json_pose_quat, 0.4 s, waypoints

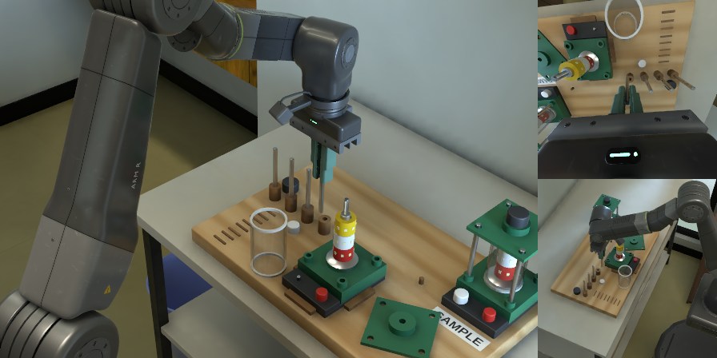R 590 87 168, 0 0 -100, -1 100 0, 7. Base. Camera -182 -663 946, 53 60 -59, 75 -66 0
{"arm": {"position": [0.590, 0.087, 0.168], "rotation": [0.001, -0.003, 1.000, -0.001], "gripper": 0.007}, "base": [0.000, 0.000, 0.000]}

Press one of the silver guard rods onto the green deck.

{"arm": {"position": [0.523, 0.025, 0.178], "gripper": 0.000}}
